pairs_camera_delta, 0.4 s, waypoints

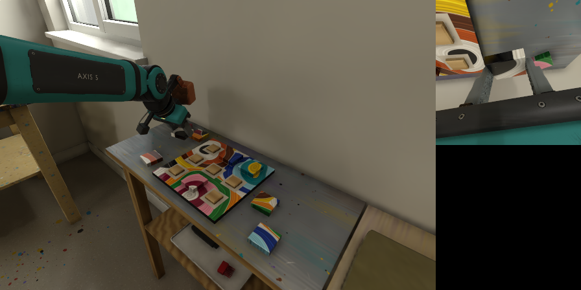R -115 -47 759, 26 45 85, -87 -27 41, 51. Camera 448, 0 -83 -55

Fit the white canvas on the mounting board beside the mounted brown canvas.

position x=+26 y=+4 z=-8 rotation rx=+0.0 ry=+24.0 rz=+15.6 grip=-9
